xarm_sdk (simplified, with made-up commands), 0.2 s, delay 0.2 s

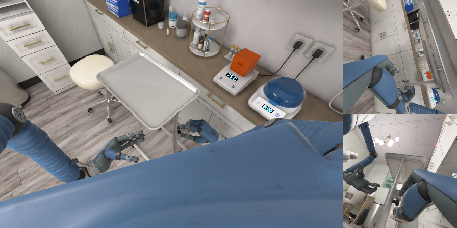R 499 -212 608, 48 81 -33, 31 19 93, 29, tips 26 37 198, 27 113 200, 11 70 120, -18 64 107. L 437 66 710, -20 -97 12, -90 23 38, 154, tips 26 17 196, 37 -167 199, 7 -168 200, -22 -169 194. Head -16 56. Camera 87 -21 1470, 54 -15 -83, -27 -96 0
right.set_servo_cartesian([499.0, -211.6, 607.9, 109.3, -9.2, 146.2])
right.set_gripper_position(160)
right.move_thumb(26.4, 36.8, 198.0)
right.move_index(27.4, 112.9, 200.0)
right.move_middle(11.0, 70.2, 119.6)
right.move_ring(-18.4, 64.5, 106.9)
left.set_servo_cartesian([437.1, 65.7, 709.9, 72.8, -66.7, 4.5])
left.set_gripper_position(850)
left.move_thumb(26.4, 17.3, 196.4)
left.move_index(37.1, -167.0, 198.5)
left.move_middle(7.0, -167.6, 199.6)
left.move_ring(-22.1, -168.6, 193.6)
head.move(-15.9, 55.6)

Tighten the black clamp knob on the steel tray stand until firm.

right.set_servo_cartesian([503.1, -202.3, 604.1, 108.9, -9.3, 145.8])
right.move_thumb(26.5, 36.4, 198.3)
right.move_index(27.2, 112.7, 200.0)
right.move_middle(10.9, 70.4, 119.9)
right.move_ring(-18.4, 64.5, 107.0)
left.set_servo_cartesian([437.1, 65.6, 709.8, 72.4, -66.8, 4.8])
